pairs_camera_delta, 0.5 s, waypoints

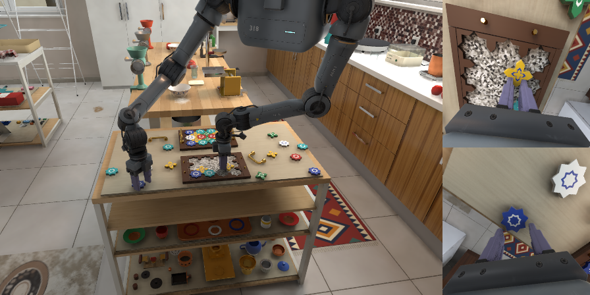R -318 143 1204, -2 86 51, 52 -43 74, 52. L 7 78 1312, -2 86 52, 16 51 -84, 15. Base. Camera 785, 2 -86 -51

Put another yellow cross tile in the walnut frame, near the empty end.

R: position x=+0 y=+6 z=+4 rotation rx=+0.0 ry=+0.0 rz=+0.0 grip=-18 | L: position x=+0 y=+6 z=+3 grip=+15 | base forward=+0 left=+0 turn_left=+0.0
